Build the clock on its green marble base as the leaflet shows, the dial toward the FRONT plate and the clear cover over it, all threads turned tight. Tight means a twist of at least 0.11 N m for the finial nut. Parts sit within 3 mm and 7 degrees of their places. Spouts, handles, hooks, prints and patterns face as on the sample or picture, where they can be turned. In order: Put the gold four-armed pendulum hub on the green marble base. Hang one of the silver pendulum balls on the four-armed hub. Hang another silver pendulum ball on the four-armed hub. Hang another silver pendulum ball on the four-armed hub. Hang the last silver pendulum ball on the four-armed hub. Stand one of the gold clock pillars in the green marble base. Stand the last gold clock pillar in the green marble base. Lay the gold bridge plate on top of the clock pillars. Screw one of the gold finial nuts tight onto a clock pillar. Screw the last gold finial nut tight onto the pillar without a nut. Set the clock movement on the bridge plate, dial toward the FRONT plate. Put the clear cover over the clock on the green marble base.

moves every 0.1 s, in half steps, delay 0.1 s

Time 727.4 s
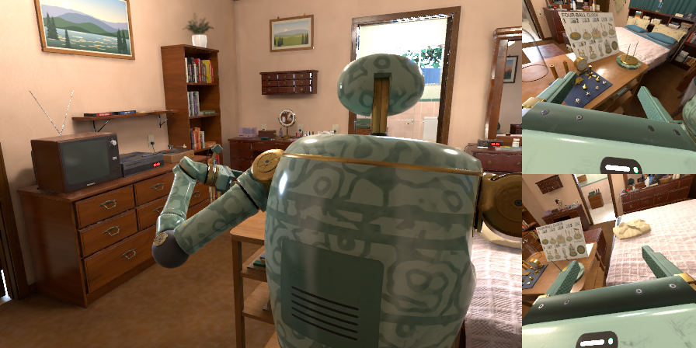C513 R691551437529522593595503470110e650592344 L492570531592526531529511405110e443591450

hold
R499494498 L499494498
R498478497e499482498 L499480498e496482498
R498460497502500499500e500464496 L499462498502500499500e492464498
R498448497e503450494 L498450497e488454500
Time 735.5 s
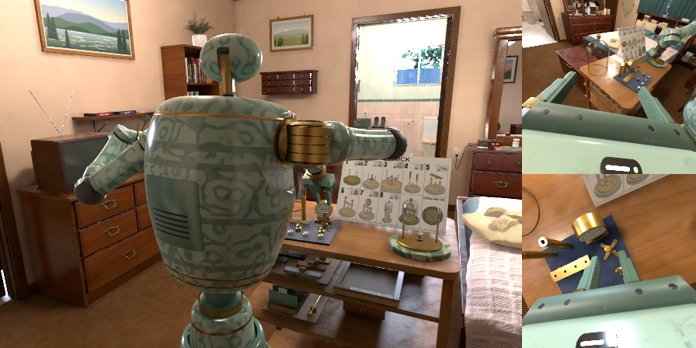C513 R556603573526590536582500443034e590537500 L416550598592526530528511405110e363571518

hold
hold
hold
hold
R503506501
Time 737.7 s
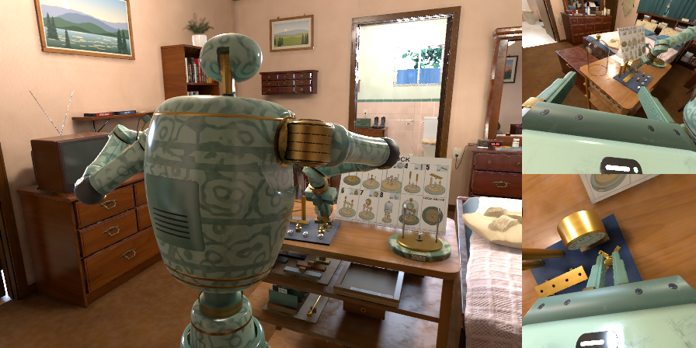C513 R560617578525590536582500443013e587544503 L416550598592526530528511405110e363571518

R500492500
R500482500
R506462494
R518438487
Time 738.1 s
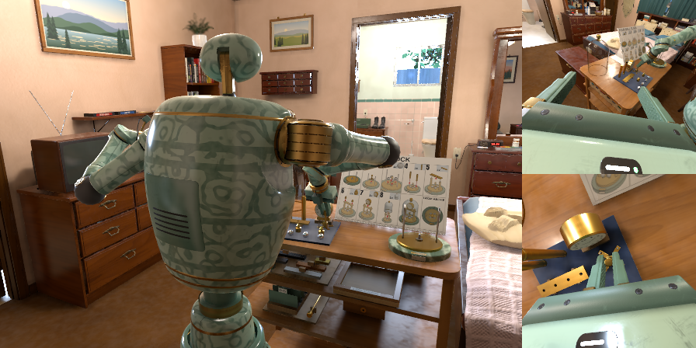C513 R560615578525590536582499443013e587543503 L416550598592526530528511405110e363571518

R537424476500498500500
R558424464500496500500
R575430454500494500500
R582436449
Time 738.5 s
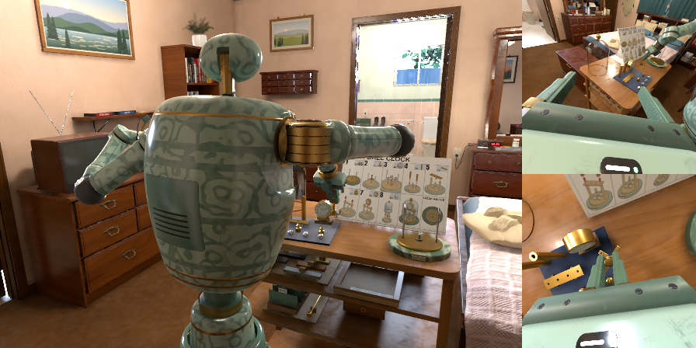C513 R569600572524590537584500445013e594534496 L416550598592526530528511405110e363571518

R587444446500496500500
R588450444500494500500
R589452443500494500500
R590454444498496501500
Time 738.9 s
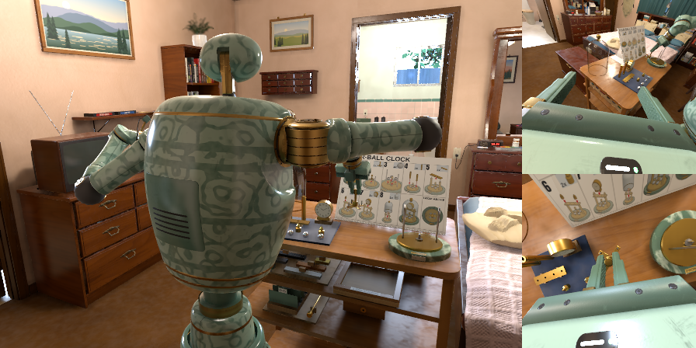C513 R587589561523590538586500449013e602527477 L416550598592526530528511405110e363571518

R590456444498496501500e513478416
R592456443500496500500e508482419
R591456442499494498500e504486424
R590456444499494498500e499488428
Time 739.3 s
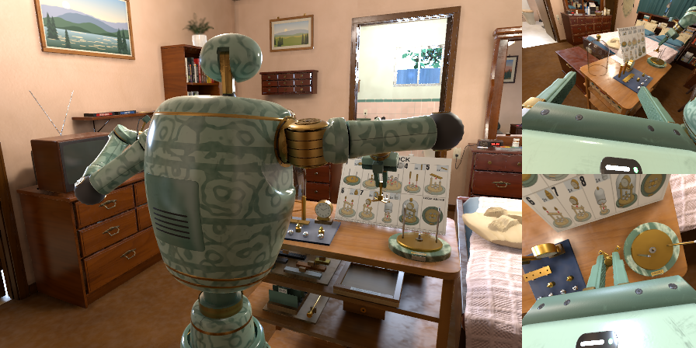C513 R605580549521590538587500451013e605523458 L416551598592526530528511405110e363571518

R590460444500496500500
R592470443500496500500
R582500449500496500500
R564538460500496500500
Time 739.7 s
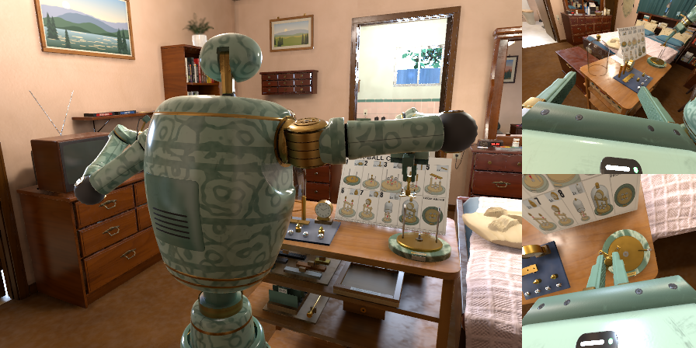C513 R624573537520590539589500455013e605522445 L416550598592526530528511405110e363571518

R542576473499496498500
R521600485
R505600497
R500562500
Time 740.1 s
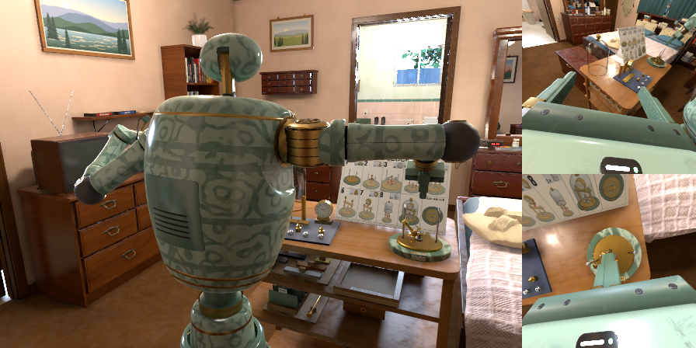C513 R632589532519590539590499457000e604527441 L416550598592526530528511405110e363571518

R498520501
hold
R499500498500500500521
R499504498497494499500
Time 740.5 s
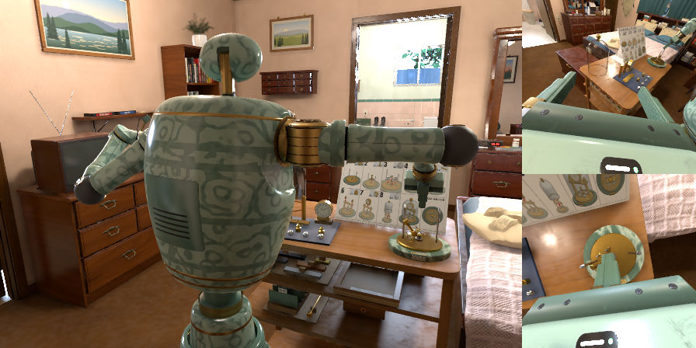C513 R632594532520590539590499457000e604530442 L416550598592526530528511405110e363571518

R497510495494488497500
R496514493490478494500
R497516490488470491500
R497516490487466489500
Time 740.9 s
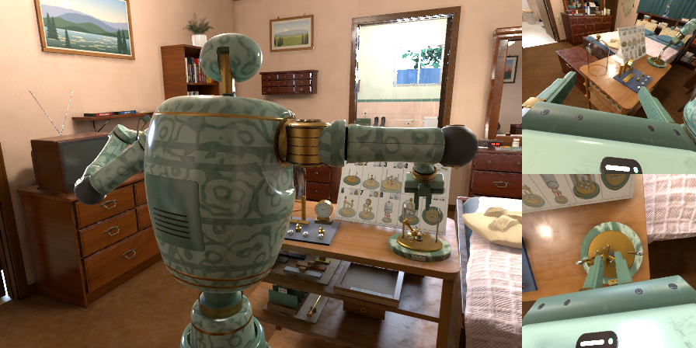C513 R631596531518591536594495467021e604530442 L416550598592526530528511405110e363571518

R495516491487466489500
R495514491488466488500
R497516490487464487500
R498516492489464486500
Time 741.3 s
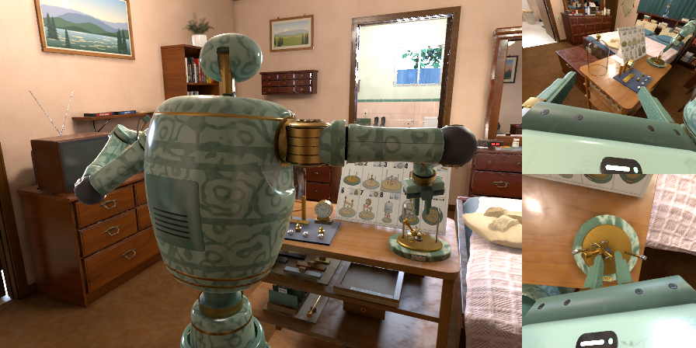C513 R631600529517593532598484493021e605530443 L416550598592526530528511405110e363571518

R498514492491466485500
R496514493491466485500
R498516492491466485500
R499516494493466483500
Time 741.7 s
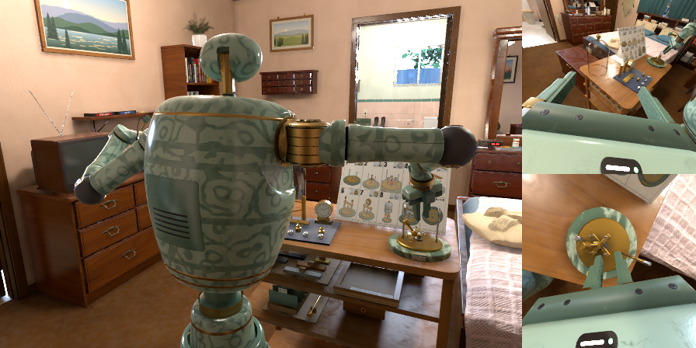C513 R630603528520593530595474519021e605530444 L416550598592526530528511405110e363571518

R499516494495466484500
R496514493497464483500
R496514493497464483500
R499514494499466482500
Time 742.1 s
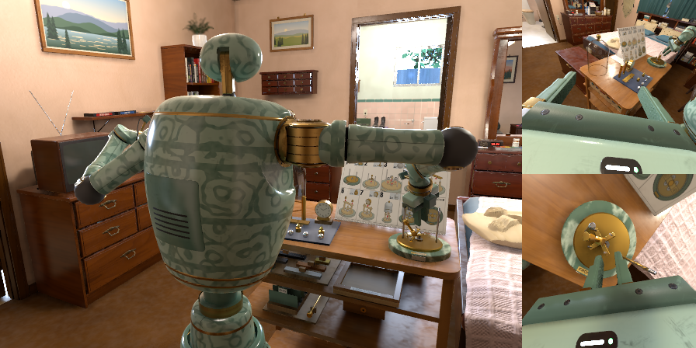C513 R630607527523592532583464543021e604531442 L416550598592526530528511405110e363571518

R500514496499466482500
R497514495501472486500
R495512496501478490500
R498508497500488493500
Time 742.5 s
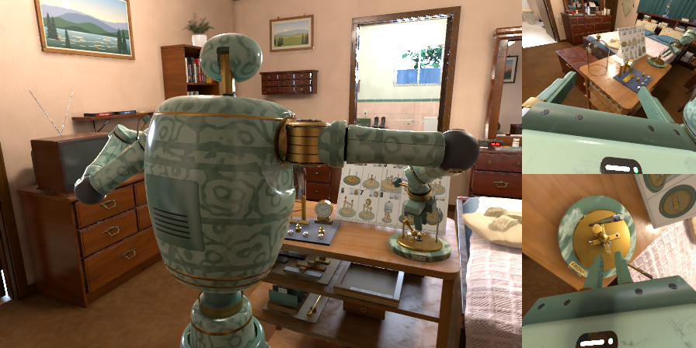C513 R629610526526589537567456560021e604532440 L416550598592526530528511405110e363571518

hold
hold
hold
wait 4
R504504500500498504500e501494506
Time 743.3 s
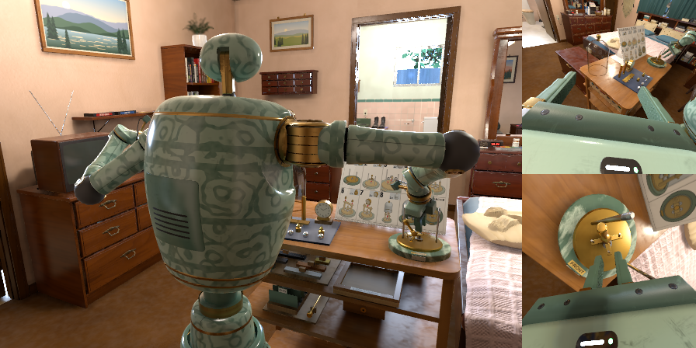C513 R629610526527589538564454562021e604533439 L416550598592526530528511405110e363571518

R508512505501498506500
R511524510501498509500
R507534512502498511500
R507528512
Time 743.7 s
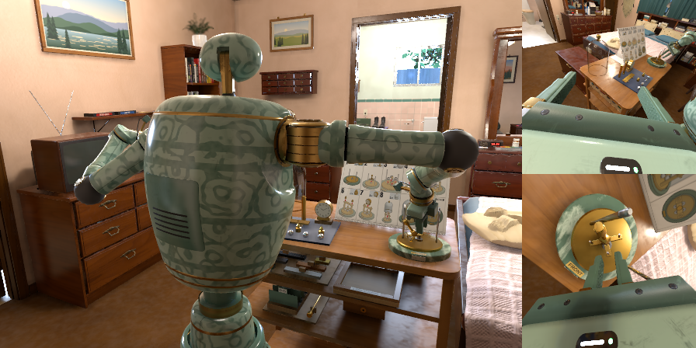C513 R630613526523590538565457563021e604532441 L416550598592526530528511405110e363571518

R502518508501498502500
R500508504
hold
hold
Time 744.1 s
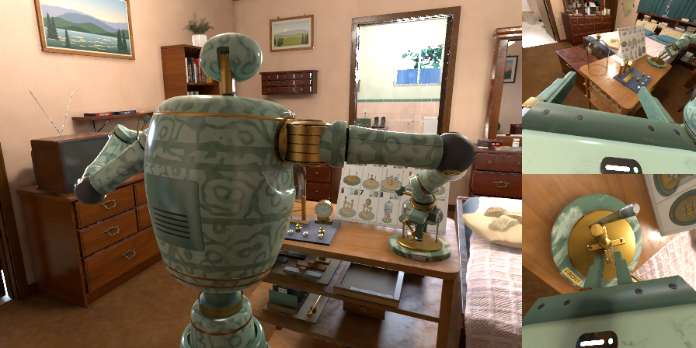C513 R631618528520590539565458563021e605534445 L416550598592526530528511405110e363571518

hold
R499500498500500500479
hold
hold
hold
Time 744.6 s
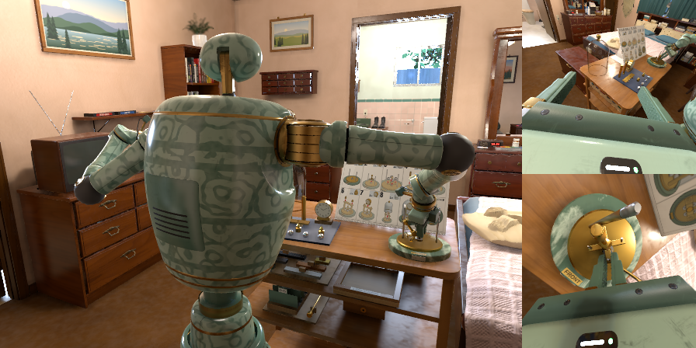C513 R631618528520590539565458563009e605534445 L416550598592526530528511405110e363571518

R502498499
R501494497501502502500
R501492495502504508500
R501490495505506516500
R503492494505510525500
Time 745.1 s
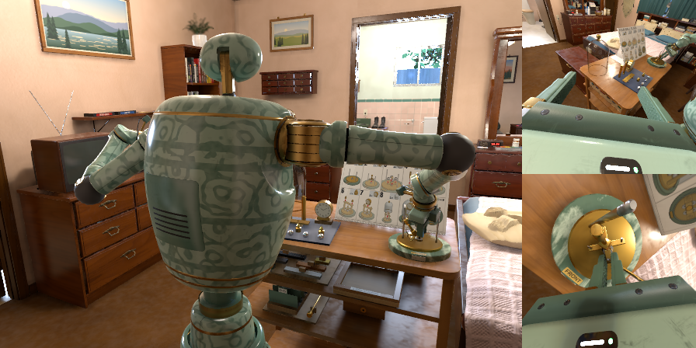C513 R631617528518590540567459562009e604534444 L416550598592526530528511405110e363571518

R503492494507514528500
R503494494508516533500
R503494494509516534500
R504496495510514533500
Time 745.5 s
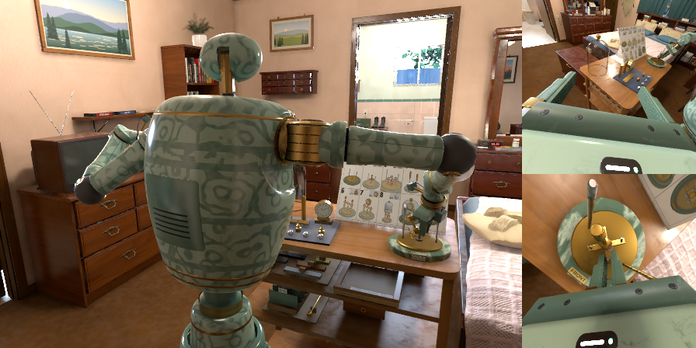C513 R632616526504590543579471553009e604535443 L416550598592526530528511405110e363571518

R505498497509514532500
R506502499509514532500
R504502500508514530500
R503502498507512524500
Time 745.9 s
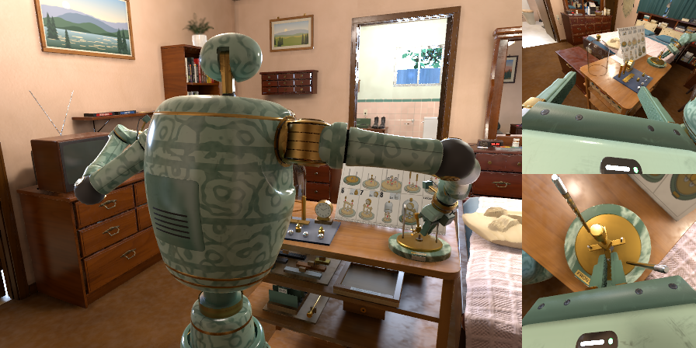C513 R633616526488586549589488543009e604538443 L416550598592526530528511405110e363571518

R502502499506510518500
R500502500504506511500
R500500500501502506500
hold
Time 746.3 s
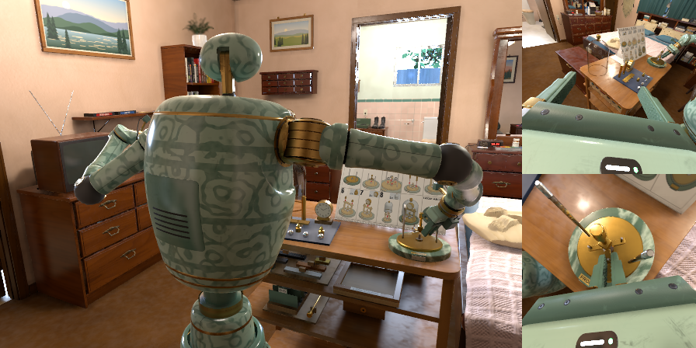C513 R634616526480582554593499537009e604540445 L416550598592526530528511405110e363571518

R500498500
hold
hold
hold
R499500498
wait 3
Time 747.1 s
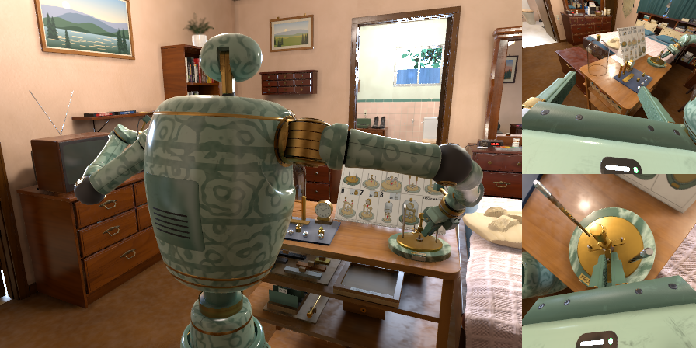C513 R634616526479582554593499536009e604541445 L416550598592526530528511405110e363571518

R498500501
R498502501
R498506501
R500508500
R499510498
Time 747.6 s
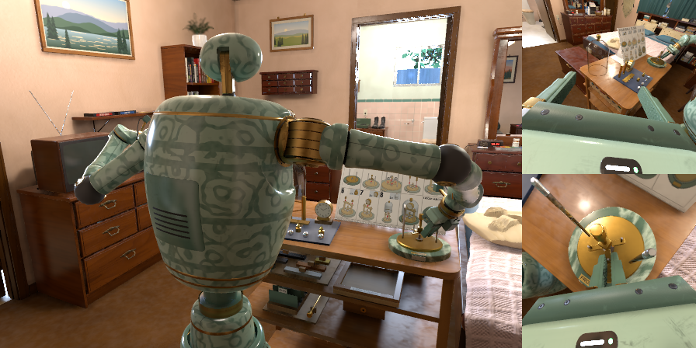C513 R634618526479582554593499537009e604541445 L416550598592526530528511405110e363571518

R499510498500502500500
R499510498
R500510500
R500512500
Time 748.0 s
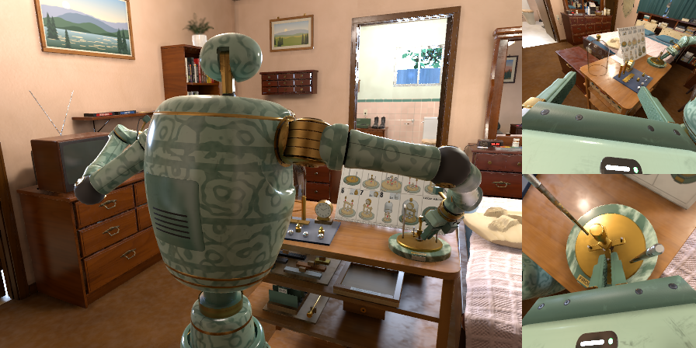C513 R634620526480582554593499536009e604542446 L416550598592526530528511405110e363571518

R500512500
R499510498
R499510498
hold
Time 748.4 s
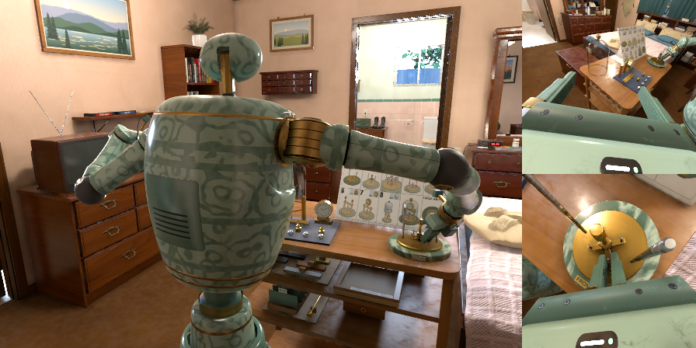C513 R634622526480582554593499536009e603543447 L416550598592526530528511405110e363571518

hold
R499502498497500499521
hold
R500500500
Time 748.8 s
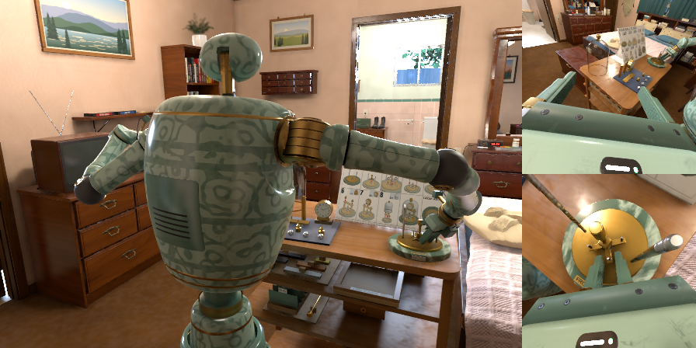C513 R633623526480582554593499536030e603544447 L416550598592526530528511405110e363571518

hold
R500496500
R500486500
R500468500
R497442499500498500500
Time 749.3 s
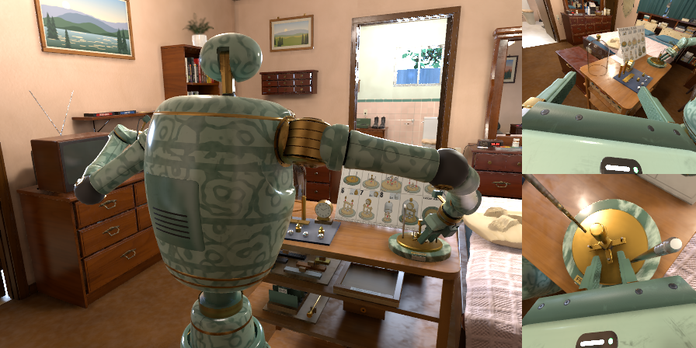C513 R633622526480582553593499536030e604543447 L416550598592526530528511405110e363571518

R485424497497498499500
R460416496494498497500
R433424493491498496500
R409452491489496497500
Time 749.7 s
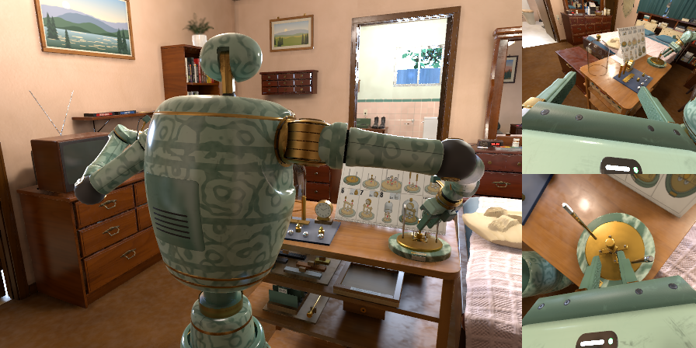C513 R630608525481583552593499536030e604536440 L416550598592526530528511405110e363571518

R394482490489496497500e493478465
R387506493489496497500
R384516496489498497500
R386522504489498497500
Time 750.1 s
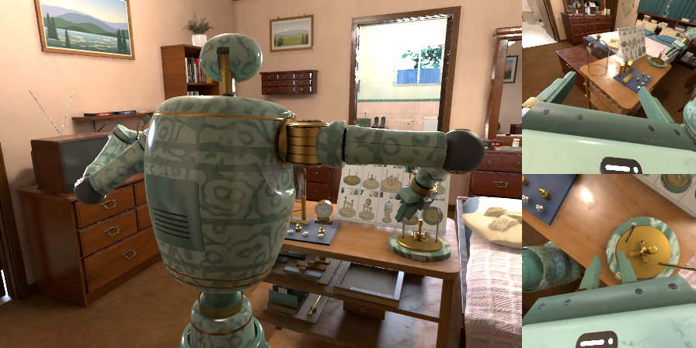C513 R610602524482588545592499538030e602531433 L416550598592526530528511405110e363571518

R387522513491496496500
R390522526491496496500
R395522534489498497500
R399520546489498497500e511506598
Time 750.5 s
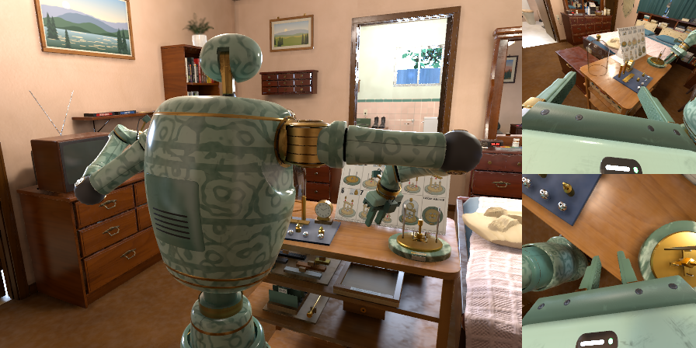C513 R586607527484591538591499541030e604532438 L416550598592526530528511405110e363571518

R402522554488498495500e507504614
R405520559490498494500
R410524560491498496500
R420526554492498498500
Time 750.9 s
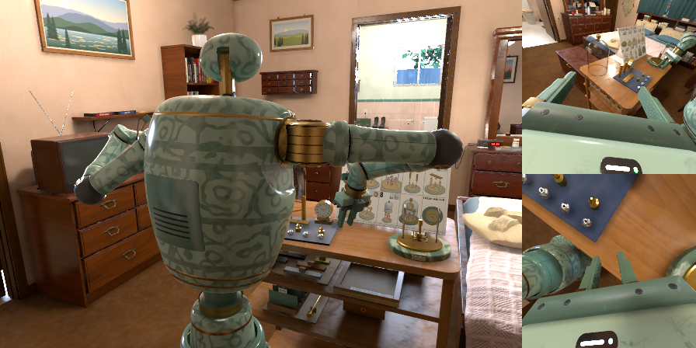C513 R566612538487594530591499542030e605534461 L416550598592526530528511405110e363571518

R434530546494498497500
R457530530
R480524517
R494512506
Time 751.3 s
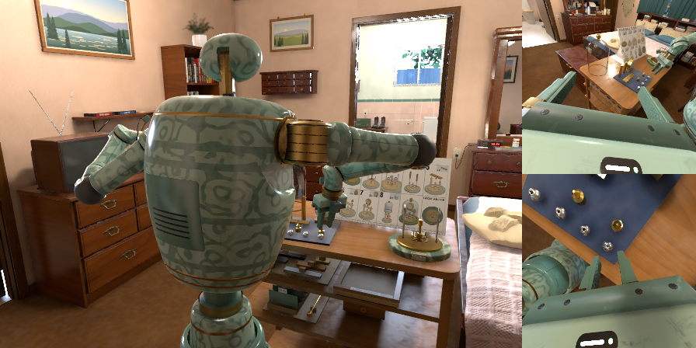C513 R552618548488596525590500543030e600539480 L416551598592526530528511405110e363571518

hold
hold
hold
hold
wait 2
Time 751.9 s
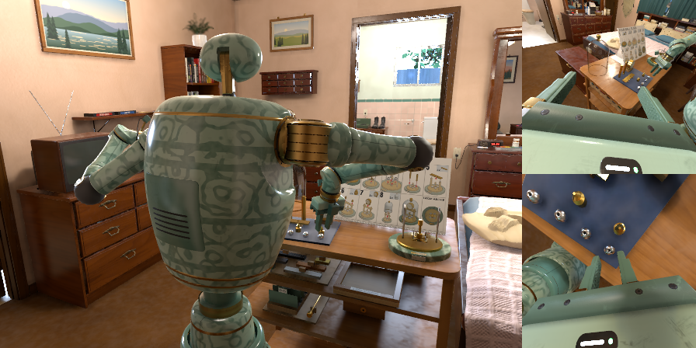C513 R551619548488596526590500543030e600540481 L416550598592526530528511405110e363571518

hold
R501508502
R500518507
R496532509
R494542510
R496538509
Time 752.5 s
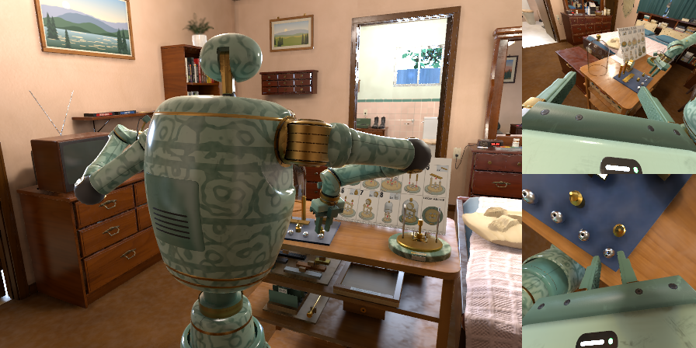C513 R551623550488596526590500543030e599543482 L416550598592526530528511405110e363571518

R497526506
R498512504500500500500
hold
R500498500
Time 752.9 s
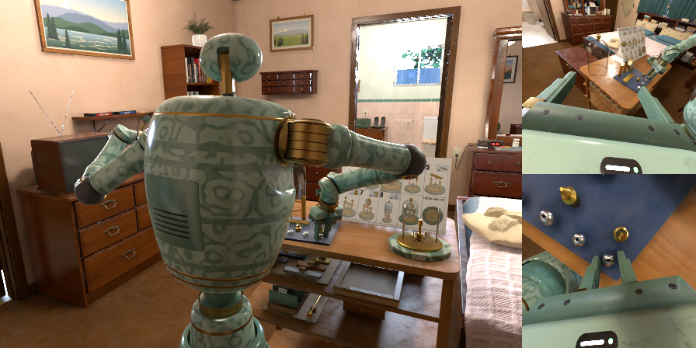C513 R550629551488596526590500543030e597547484 L416550598592526530528511405110e363571518

hold
R502498499500500500470
hold
hold
hold
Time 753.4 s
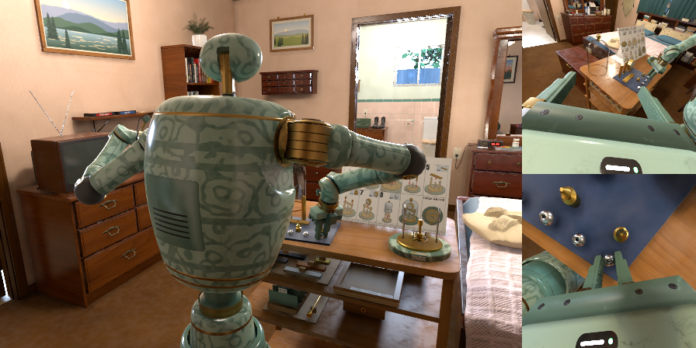C513 R551629551488596525590500543021e597546484 L416550598592526530528511405110e363571518

R499498498
R499488498
R502474499
R513454499
R530438496e517454481
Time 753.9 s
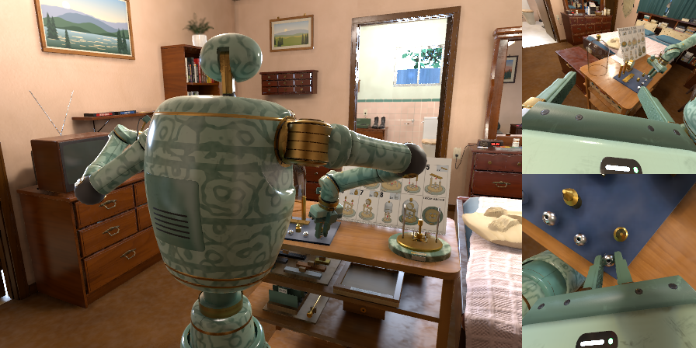C513 R551627551488596526590500543021e598545484 L416550598592526530528511405110e363571518

R557432490500502500500
R578436486
R593442485500502500500
R599446486
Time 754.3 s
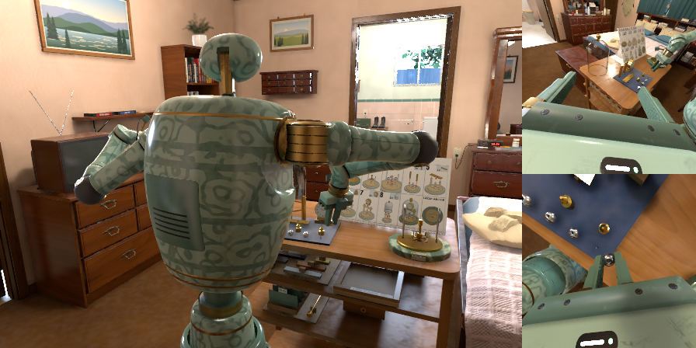C513 R561614549488596526591500542021e602536476 L416550598592526530528511405110e363571518

R598448484499502498500
R598450484499504498500
R598450484
R598450484500502500500
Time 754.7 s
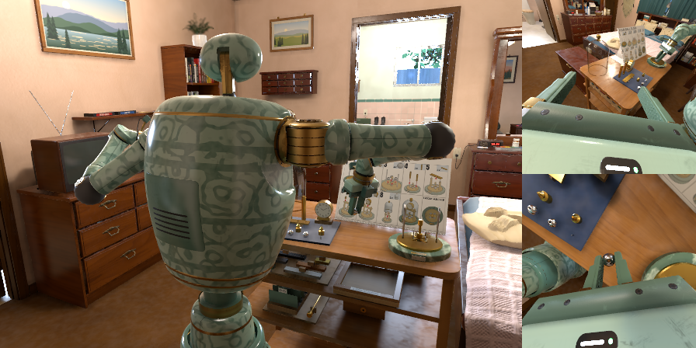C513 R582603546489596526591499541021e605529464 L416550598592526530528511405110e363571518

R598450484500502500500
R598450484
R599448486499502498500
R598452484499504498500
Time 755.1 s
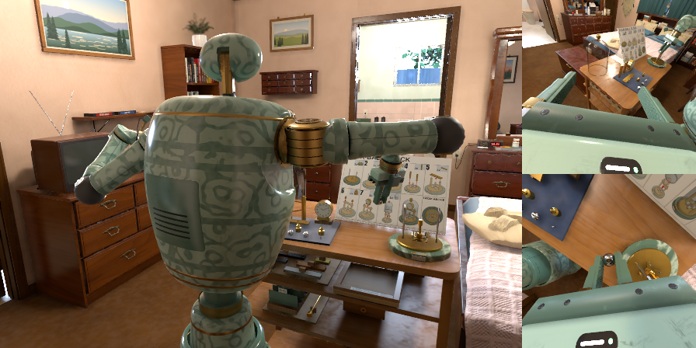C513 R602592543489596526592500539021e605525457 L416550598592526530528511405110e363571518

R596464485
R594484486500502500500
R575524488e500506516
R551562493499502498500
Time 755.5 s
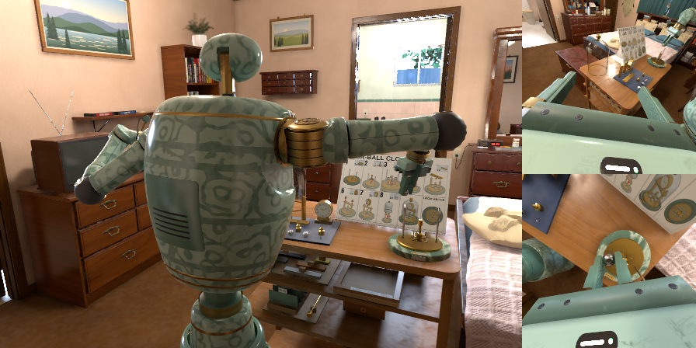C513 R622585539490596526593500538021e605523456 L416550598592526530528511405110e363571518

R527590495
R508602498
R499600498
R498586501
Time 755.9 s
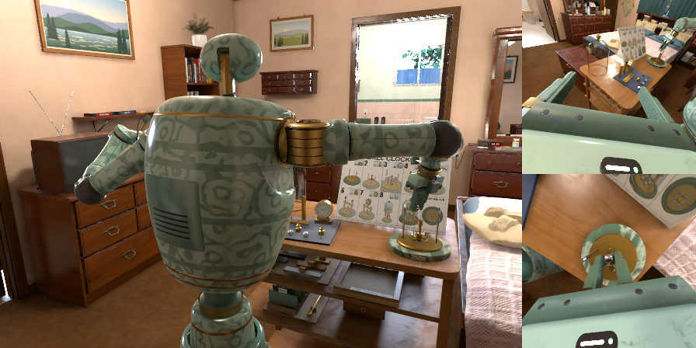C513 R629602538490596525593500537021e605530460 L416550598592526530528511405110e363571518

R498562501
R499538498
R499516498
hold
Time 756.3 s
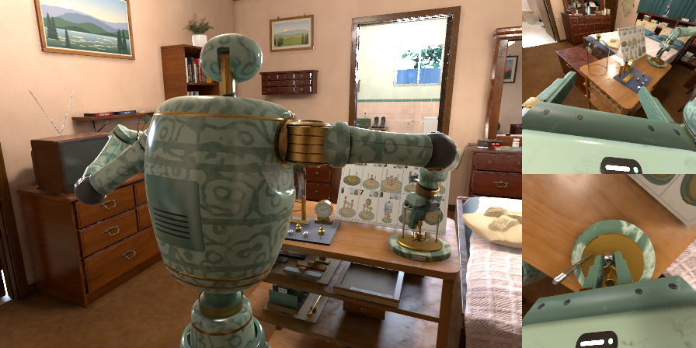C513 R629615538490596525593499537021e605536463 L416550598592526530528511405110e363571518

hold
R499500498
hold
R499500498
R497500499
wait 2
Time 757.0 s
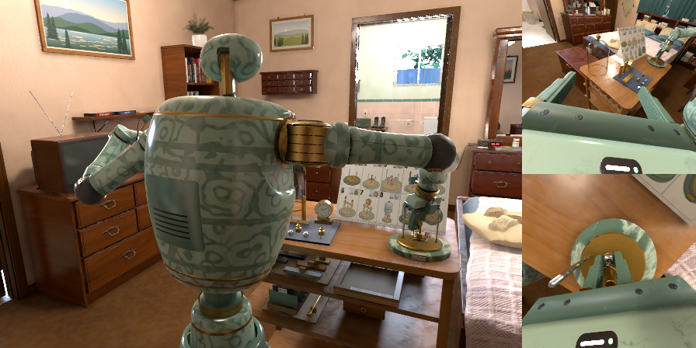C513 R629616538491596526593499537021e605537463 L416550598592526530528511405110e363571518

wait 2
R500502500
R500504500
R500508500
R500510500
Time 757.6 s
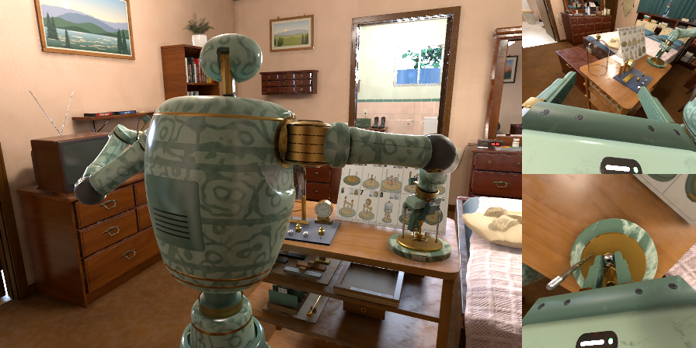C513 R629617538491596526593499537021e604537463 L416550598592526530528511405110e363571518

R499512498
R500510500
R500510500
R500510500
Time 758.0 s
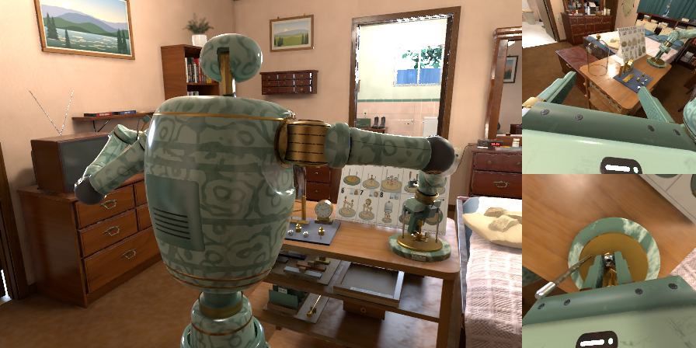C513 R629620538490596526593499537021e604538464 L416550598592526530528511405110e363571518

R499508498
hold
hold
hold
